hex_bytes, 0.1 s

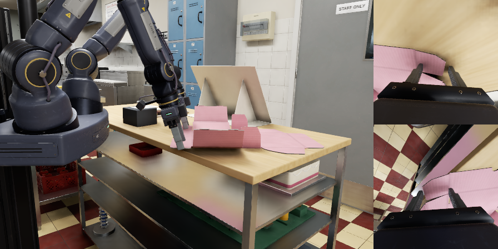R -16 232 854, 29 96 5, 4 -7 100, 65. L -2 246 1176, 29 95 -8, 4 7 100, 65. Base. Camera 1103, 0 20 98, 100 -1 0

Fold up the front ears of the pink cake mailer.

80580C80A80080080068C8067E0802800800800680800800800
